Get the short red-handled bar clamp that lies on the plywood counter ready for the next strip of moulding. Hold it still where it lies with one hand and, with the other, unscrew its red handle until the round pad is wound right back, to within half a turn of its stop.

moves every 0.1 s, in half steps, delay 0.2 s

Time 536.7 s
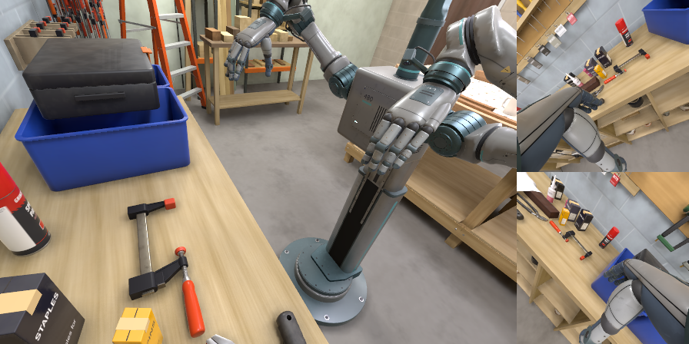C538 R499552421500600501421501439093t515490622i521603619m504605623r487605619l472601598e541525518 L566559347500600500579500561093t515510622i521397619m504395623r487394619l472398598e656548324

hold
Rt507504501i500503499m500501500
Rt534523501i501509496m500510498r500504498
Rt556553489i503523487m500522492r498514493l497504497
Rt552578469i505530479m500531485r497523486l494509493
Rt516587455i504526478m501530482r496529478l491515487
Rt488565462m501520486r497520483l492515485
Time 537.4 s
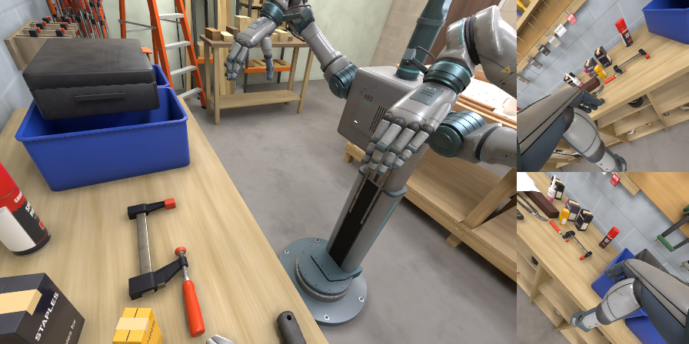C538 R499552421500600501421501439089t548511623i522614615m504615621r487610617l471602598e541525518 L566559347500600500579500561093t515510622i521397619m504395623r487394619l472398598e656548324

Rt477536479i501506493m500512489
Rt487512494r499506494
Rt492505499
Rt495502500m500503496l499500500 Lm500501500
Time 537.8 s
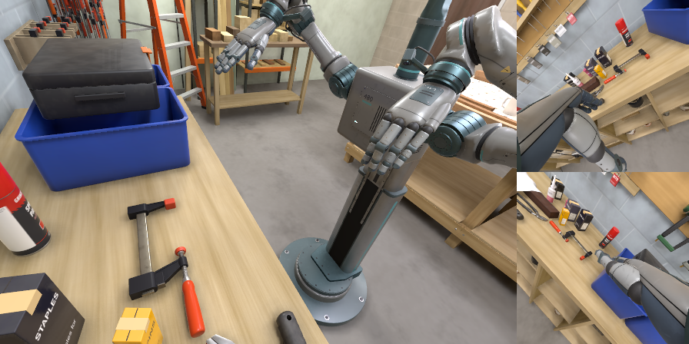C538 R499552421500600501421501439029t564598577i526639593m505646602r483638597l462619583e541525518 L566559347500600500579500561093t515510622i521397619m504395623r487394619l472398598e656548324

Rt496502499 Li498500500m500515501r500508502l500502501
Rr500501499 Li496500500m500539494r500536501l501519507
Li495500500m501558477r501558485l504543503
Lm502551466r503561464l508560482
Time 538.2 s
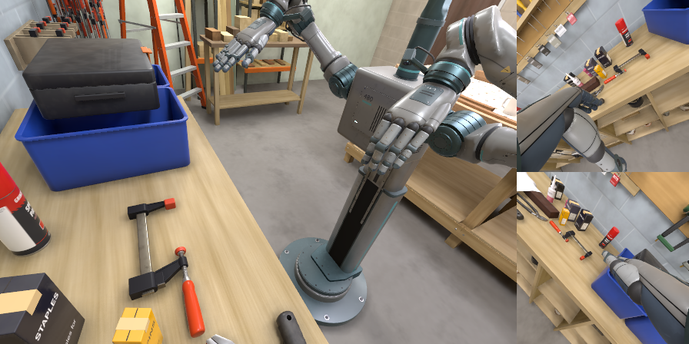C538 R499552421500600501421501439027t555603575i527640593m504650597r483642593l460620581e541525518 L566559347500600500579500561093t515510622i521397619m504399623r487396620l472399599e656548324

Lm502530470r504539462l509549468
Li499500500r503516472l506526473
Lm501503493r501503489
Lr500501495l501501495
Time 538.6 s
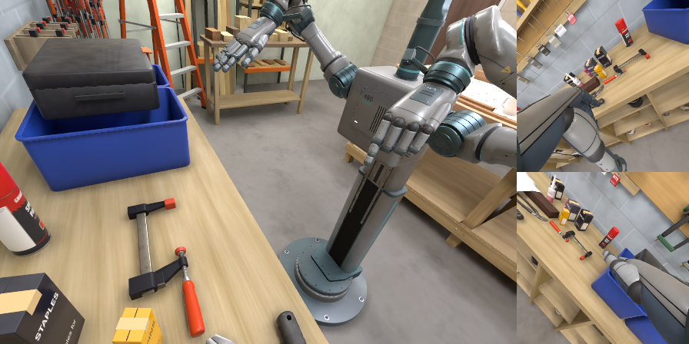C538 R499552421500600501421501439026t555604575i527640593m504651596r483642592l460620581e541525518 L566559347500600500579500561067t515510622i516397619m506461593r490464592l479460588e656548324

Lr500501497l501501495
L498498499502498501500
L494498498502494504500
L491496496504492505500r500500499l501500499
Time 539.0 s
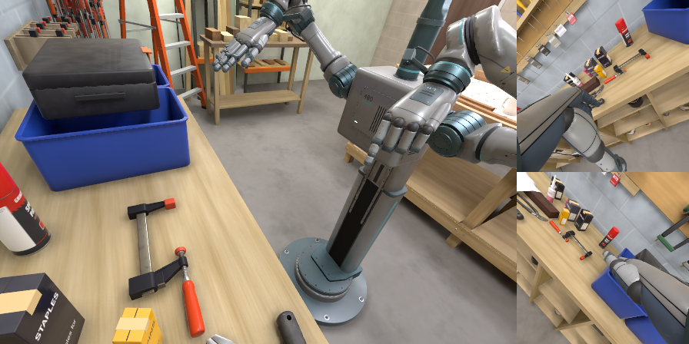C538 R499552421500600501421501439026t555604575i527640593m504651596r483642592l460620581e541525518 L566559347500600500579500561065t515510622i516397619m507463587r491468580l480467573e656548324

L489494495505490506500
L486492493508486510500
L481490492508482513500
L478488490510478514500
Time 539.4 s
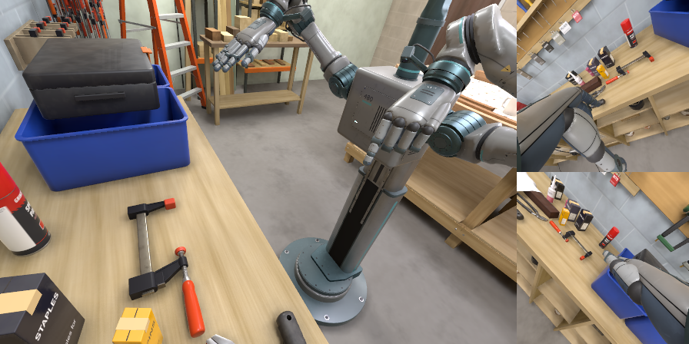C538 R499552421500600501421501439026t555604575i527640593m504651596r483642592l460620581e541525518 L564558347496600503575501566065t515510622i516397619m507463587r491469578l481468571e656547324

L475488487513476516500
L473486486516474519500
L470484484517470521500e485500497
L465482483517468521500e482498495
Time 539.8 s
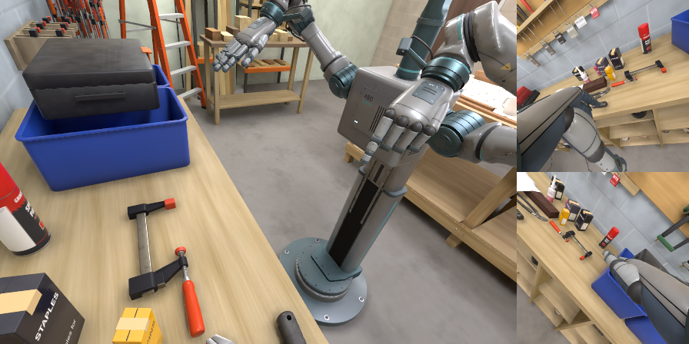C538 R499552421500600501421501439026t555604575i527640593m504651596r483642592l460620581e541525518 L559556345485598510564502577065t515510622i516397619m507463587r491469578l481468570e654546324

L462480481520466524500
L462478478522464528500
L463478477524462529500
L459476474526462530500e481500496
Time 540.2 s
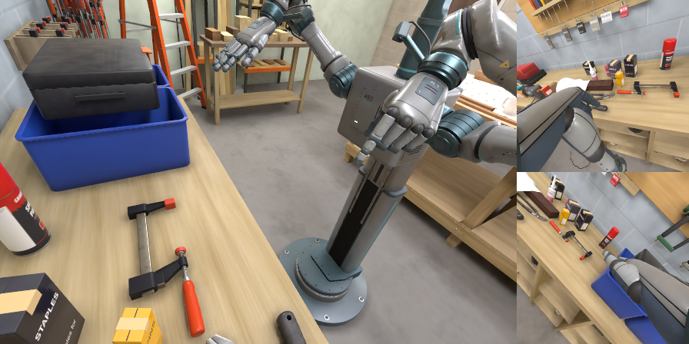C538 R499551421500600501421501439026t555604575i527640593m504651596r483642592l460620581e541525518 L550551341465592517543499590065t515510622i516397619m507463587r491469578l481468570e651545323

L458474473528460534500e479502495
L454474471529458535500e479500495
L456476469532458534500e478498497
L457476468535458537500e478502497
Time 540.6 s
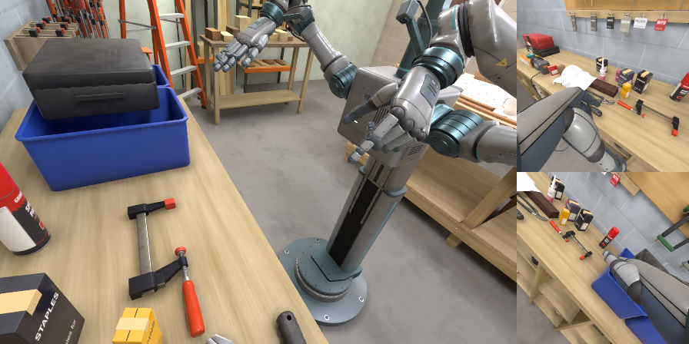C538 R500552421500600501421501439026t555604575i527640593m504651596r483642592l460620581e541525518 L540545336440577520516487598065t515510622i516397619m507463587r491469578l481468570e647545322

L456474465538456541500e476504496
L458478462538456541500e476504496
L458480462540456540500e473504496
L460482460544456542500e473506496
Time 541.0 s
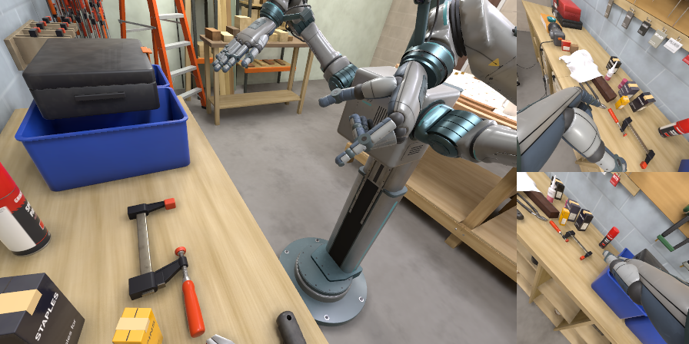C538 R499552421500600501421501439026t555604575i527640593m504651596r483642592l460620581e541525518 L529539328416552514492462592065t515510622i516397619m507463587r491469578l481468570e642545322

L461486458545456543500e473508496
L462490459545456543500e471510497
L464494461548458543500e468512497
L466498462548458543500e468512497
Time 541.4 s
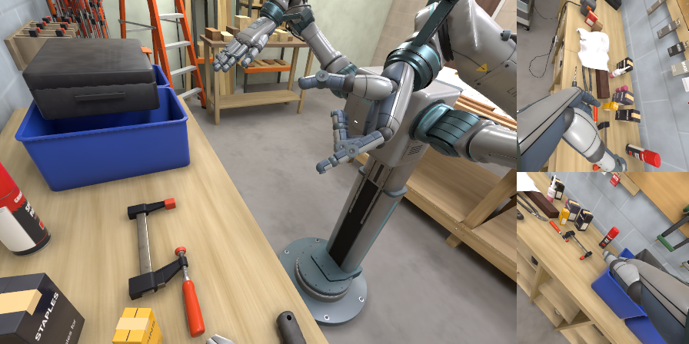C538 R499551421500600501421501439026t555604575i527640593m504651596r483642592l460620581e541525518 L520534319402521495481430569065t515510622i516397619m507463587r491469578l481468570e636546321

L467502463551458542500e465514498
L466508464551458542500e464516499
L467514467551458542500e460514502
L466518472554458542500e460518502
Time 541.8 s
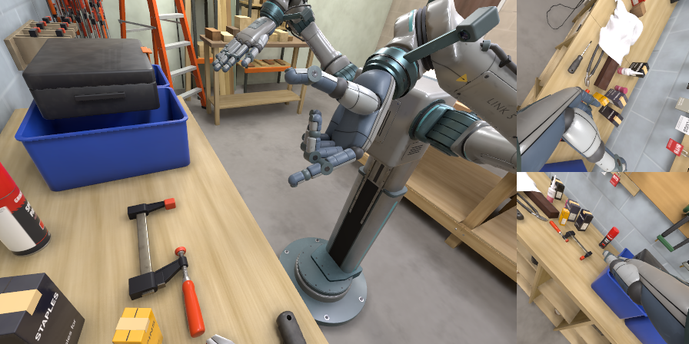C538 R499551421500600501421501439026t555604575i527640593m504651596r483642592l460620581e541525518 L512533309406497466491406532065t515510622i516397619m507463587r491469578l481468570e628548320

L467524474554458542500e459520503
L467530477552460541500e461522504
L466536482553460539500e459524506
L469542486553462536500e461524507
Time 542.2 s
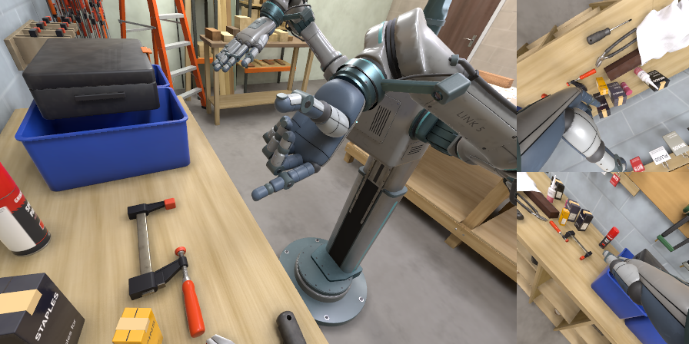C538 R499552421500600501421501439026t555604575i527640593m504651596r483642592l460620581e541525518 L505537301425490435518402494065t515510622i516397619m507463587r491469578l481468570e619552321

L468546490553462536500e463526508
L470550491553462536500e460528509
L470552494549462534500
L471556497549464531500
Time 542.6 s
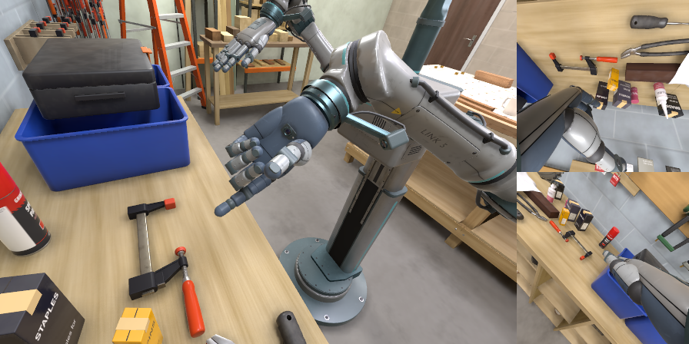C538 R499552421500600501421501439026t555604575i527640593m504651596r483642592l460620581e541525518 L498546297449503414550420467065t515510622i516397619m507463587r491469578l481468570e610558322

L472558498547466530500
L474558499544466528500
L476560503543466525500
L478558504542468524500
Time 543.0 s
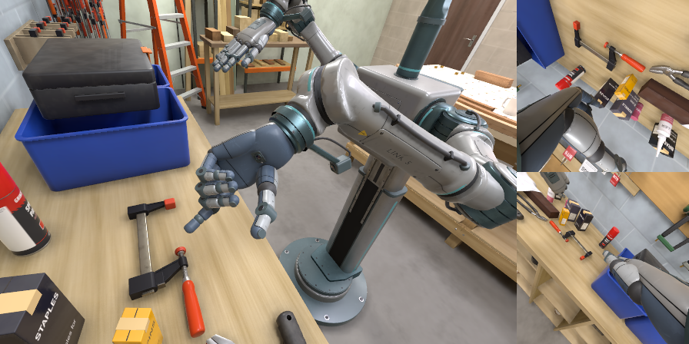C538 R499552421500600501421501439026t555604575i527640593m504651596r483642592l460620581e541524519 L493559296471528408577450460065t515510622i516397619m507463587r491469578l481468570e603564325

L479556505539470525500e479534512
L482554505534472521500e479532512
L483552503532472517500e480530515
L485546504530474516500e484522513
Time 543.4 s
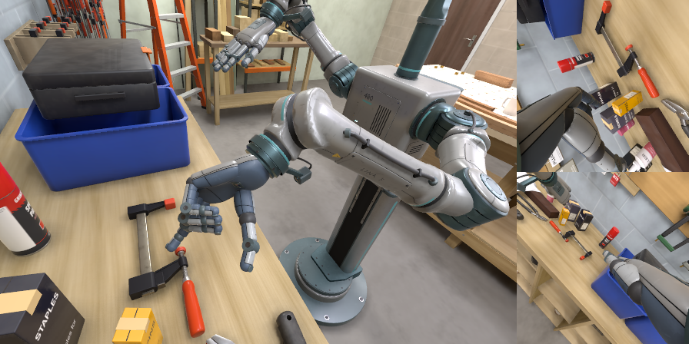C538 R499552421500600501421501439026t555604575i527640593m504651596r483642592l460620581e541525518 L488573297486553416593477470065t515510622i516397619m507463587r491469578l481468570e597570328

L487544508526478515500
L488540506523480513500
L491536506521482512500
L493530503518484510500
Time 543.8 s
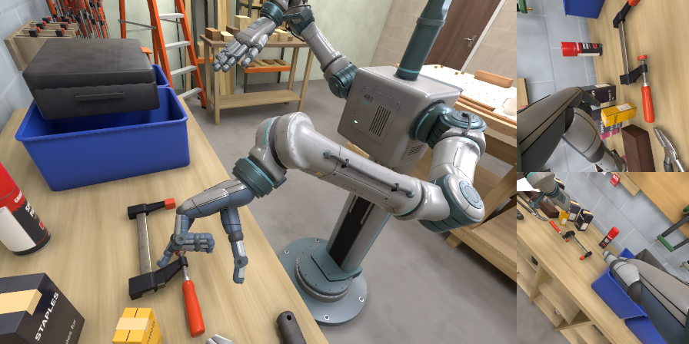C538 R499552421500600501421501439026t555604575i527640593m504651596r483642592l460620581e541525518 L485585298494570428599494486065t515510622i516397619m507463587r491469578l481468570e594575331

L493526503513488506500
L495520504511490505500
L498514503508492503500
L499508502505496503500
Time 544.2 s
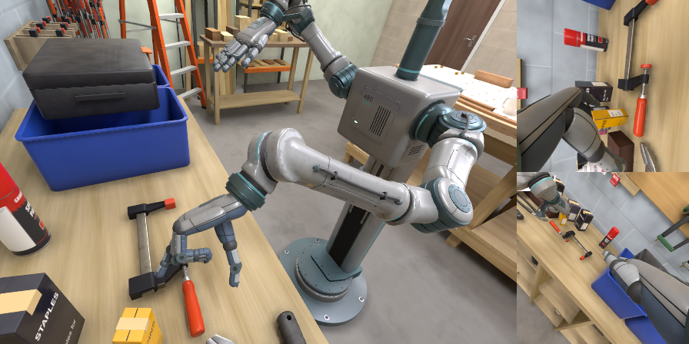C538 R499552421500600501421501439026t555604575i527640593m504651596r483642592l460620581e541525518 L484592300497578438600502499065t515510622i516397619m507463587r491469578l481468570e592578332

hold
L500500500500500500500
hold
hold
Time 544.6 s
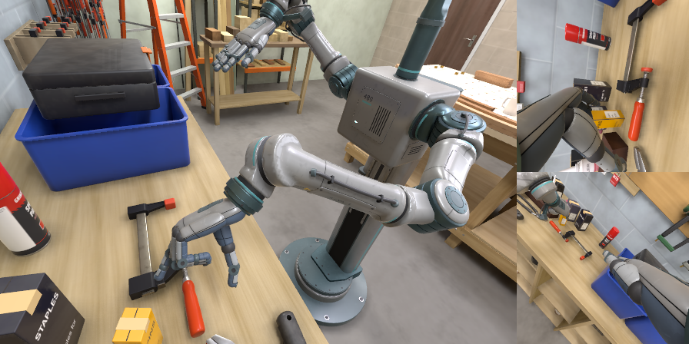C538 R499552421500600501421501439026t555604575i527640593m504651596r483642592l460620581e541525518 L483595300498581441600504502065t515510622i516397619m507463587r491469578l481468570e592579333

R499500494 Lt500490500i500508502
R499500487 L500498500t500488500i500511503
R497500476499502502500 Lt500489500
R495500462 L500496500t500489500i500506502
R492502448499502502500 L500494500t500488500i500507501
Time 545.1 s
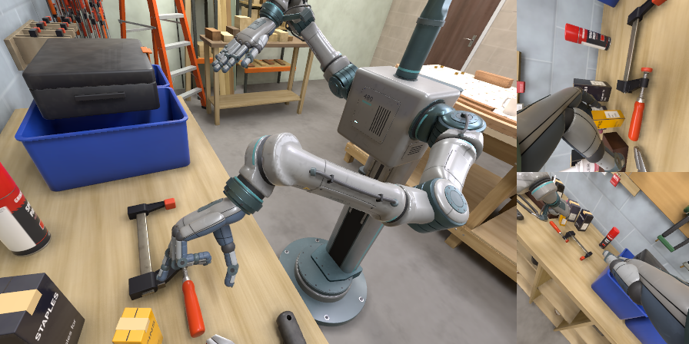C538 R499552420500600501421501439026t555604575i527640593m504651596r483642592l460620581e541524517 L483594300498581441600504502054t515502622i516403620m507463587r491469578l481468570e592579333

R490502437498504503500 L499494497t500490500i499508501
R489502424498506503500 L499492497t500493500i499509501
R487504413498506503500e486482422 L500490500t500495500i500511501
R484510404497506505500 L500490500t500496500
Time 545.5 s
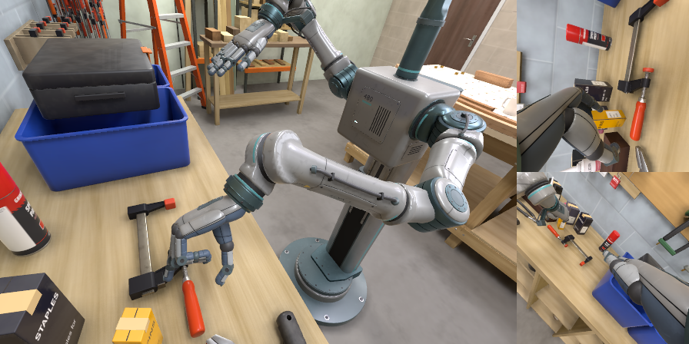C538 R498552409499600500419499441026t555604575i527640593m504651596r483642592l460620581e539519508 L483593300498581441600504502036t515489622i515413622m507463587r491469578l481468570e591579333

R481516397497506505500 Lt500496500i500504500
R477522396497506505500 L500502500t500496500
R474532400497506505500e492512402 L500508500t500501500
R469544404495506507500e490524406 L500512500t500500499i500501500
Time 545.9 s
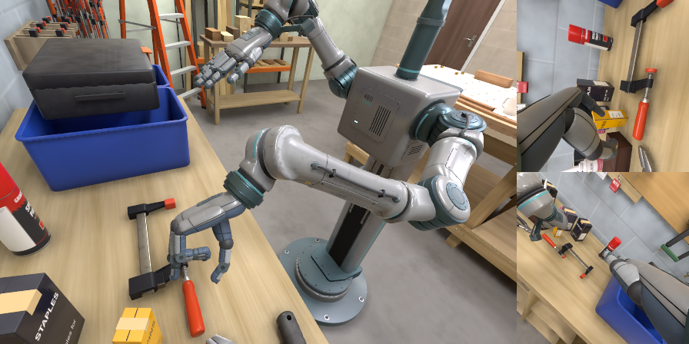C538 R494554389496600499417496445026t555604575i527640593m504651596r483642592l460620581e537516488 L483591300498581441600504502025t515483622i515423623m507464587r491469578l481468570e591578333

R466554408494506505500e492530409 L500514500t500503500i500501500
R463566421495508507500e494536418 L500514500t501493499i501509500m500501499r500500498l501500499
R462574432495508507500e493544425 L500512500t500498500i500501500m499500500r500500499l501500500
R462582442497506505500e494548435 L500512500r500501500
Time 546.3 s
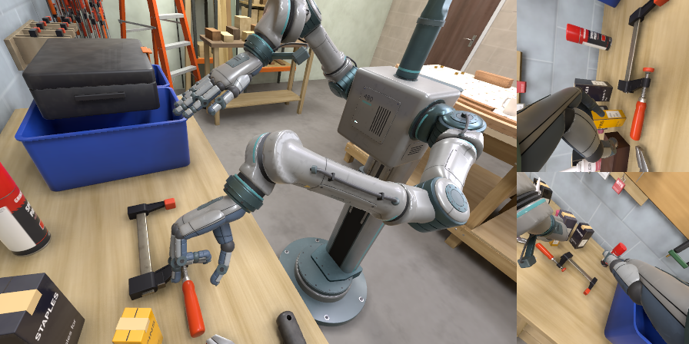C538 R487563367493600497415492449026t555604575i527640593m504651596r483642592l460620581e536520466 L483594300498581441600504502025t515483622i515423623m507464587r491469578l481468570e591579333

R458590452497506505500e494552442 L500512500m500500501r500500501
R457594463495508507500e492554451 L500512500
R459598472495508507500e492558458 L500514500
R460594480497506505500 L500512500
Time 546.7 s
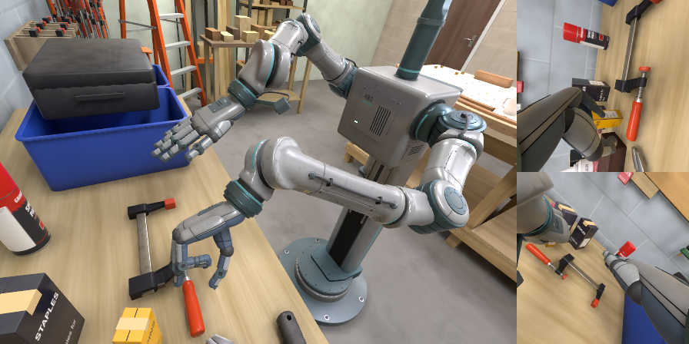C538 R479580353489599495412488453026t555604575i527640593m504651596r483642592l460620581e534531451 L483596300498581441600504502021t515480622i515425623m506464587r491469578l482468570e592580333

R463586487497506505500 L500510500
R467576492497506505500 L500510500
R475564495498504503500 L500508500
R481552496498502503500 L500506500
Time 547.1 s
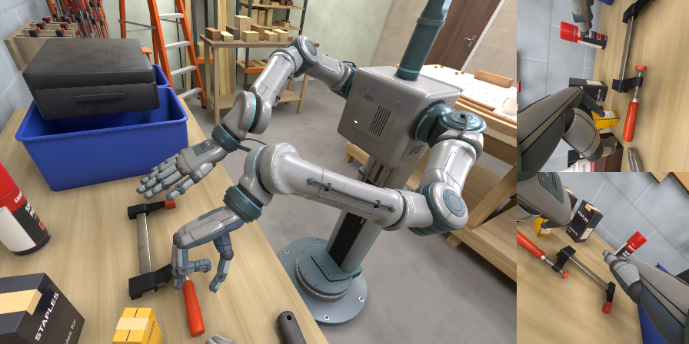C538 R471601348485599494411484458026t555604575i527640593m504651596r483642592l460620581e533543442 L483599300498581441600504502022t515481622i515424623m506464587r491469579l482468570e592581333

R484540499498502503500 L500504500
R490526500499502502500
R493516500 L502502501
hold
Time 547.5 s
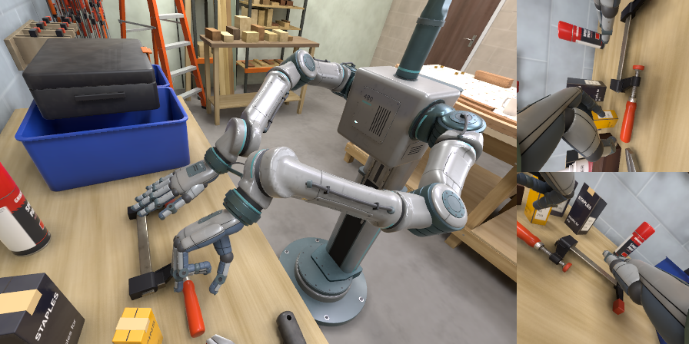C538 R466612347483598492410482460026t555604575i527640593m504651596r483642592l460620581e533551438 L483601300498581441600504503022t515481622i515424623m506464587r491469579l482468570e592582333

L500500500
hold
hold
R500506500 L493504500498502503500
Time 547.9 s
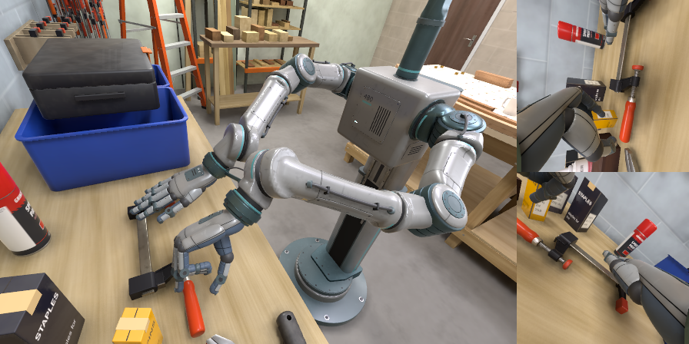C538 R465614347483598492410481461026t555604575i527640593m504651596r483642592l460620581e533553438 L483601300498581441600504503022t515481622i515424623m506464587r491469579l482468570e593582333

R498516499 L486510500496502509500
R498526499 L488528499493500517500
R500534500 L494544501490498525500
R501538498e498524496 L501550503489500526500
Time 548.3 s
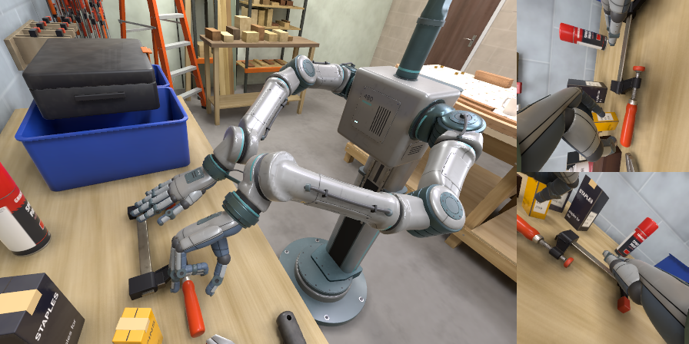C538 R465617347483598492410481461026t555604575i527640593m504651596r483642592l460620581e534554437 L481602300494579439600509502022t515481622i515424623m506464587r491469579l482468570e593584333

R501536498e498526496 L502550504489500524500
R499528502 L503538502492500519500e523548509
R499520502 L501526503494500513500e514544515
R502512501500498500500i500498502m500499500 L499514502497500508500
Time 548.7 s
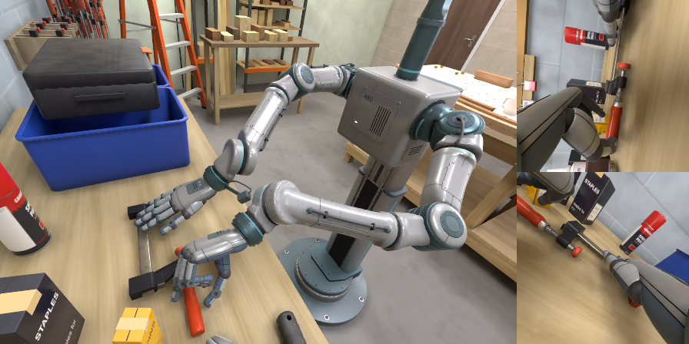C538 R465624347483598492410481461027t555604575i527640593m504651596r483642592l460620581e533558436 L481613300481572433596527502022t515481622i515424623m506464587r491469579l482468570e599594332

Ri500498502
Ri500499501
Rm500498502 Lt503501501
Rr499499500 L499506497t503494501i500507500
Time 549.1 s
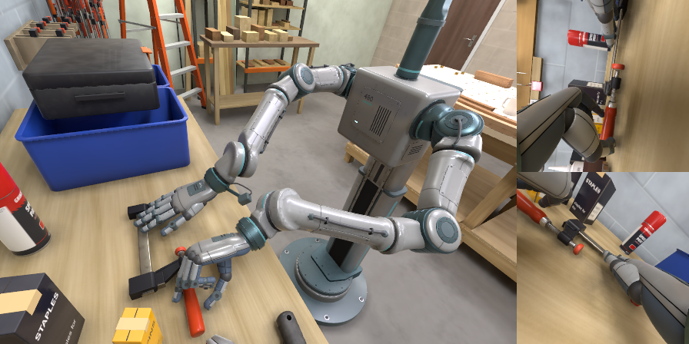C538 R465625347481598492411480460028t555604575i527641591m504652594r483643591l460620581e533559436 L481614300477570432595532501021t512480621i515424623m506464587r491469579l482468570e601600334

L501506498t503488500i501513499
R500504500m500496505 L503506499t502488500i500509499
R500504500i500498502m500497504r500499501 L503504499500500500500t502496500i500505500
Rm500496504 Lt501497500i500498500
